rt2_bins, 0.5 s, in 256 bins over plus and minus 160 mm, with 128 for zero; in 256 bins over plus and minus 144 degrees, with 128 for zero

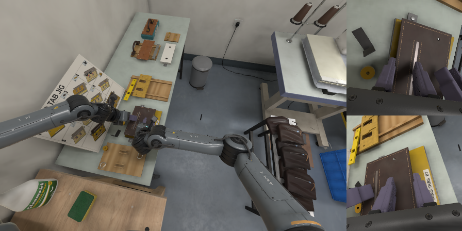R 479 146 877, 73 7 -68, -17 -95 -28, 35. L 498 248 875, 28 -31 -91, -15 -95 28, 35. Base. Camera 220 2 1550, 41 2 -91, 4 -100 0

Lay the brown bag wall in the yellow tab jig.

0 127 128 126 128 126 128 163 127 128 127 128 126 128 164 128 128 128
